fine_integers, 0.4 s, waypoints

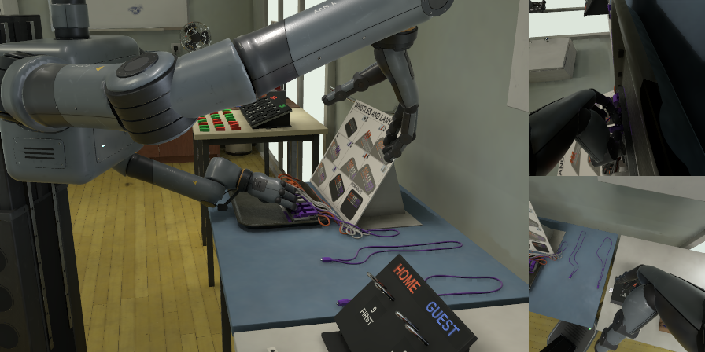R 589 -138 385, -62 24 -75, 78 15 -61, 96, tips 17 -13 122, 29 106 123, 6 107 125, -18 107 121. L 409 442 26, 66 54 -52, -72 67 -21, 3, tips 17 -31 108, 25 -58 109, 6 -44 67, -13 -42 60. Base. Camera 597 -975 558, -18 94 -30, 98 18 -1
58897,-13753,38505,-16711,-17821,3554,9600,1685,-1268,12194,2906,10601,12348,560,10693,12458,-1797,10683,12107,40884,44207,2553,-9618,19020,2651,310,1710,-3135,10756,2490,-5760,10915,560,-4429,6730,-1336,-4154,6013,0,0,0

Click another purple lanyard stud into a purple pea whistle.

58899,-13748,38483,-16711,-17821,3554,9600,1683,-1258,12197,2905,10594,12350,560,10686,12460,-1797,10676,12109,41290,43679,5386,-9639,19498,2598,876,1709,-2875,10787,2584,-6406,10933,560,-4367,7301,-1335,-4041,6488,-2,2,1
